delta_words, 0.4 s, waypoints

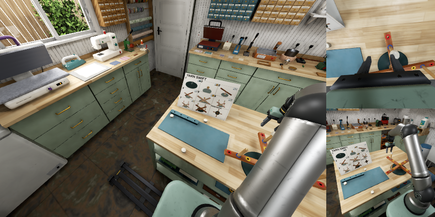R 611 526 351, 0 100 0, 85 0 -52, 55. Base. Camera 727, 0 73 69, 100 0 0

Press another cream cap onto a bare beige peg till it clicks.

R left 125 down 51 away 90 tipaway 0 B500500500
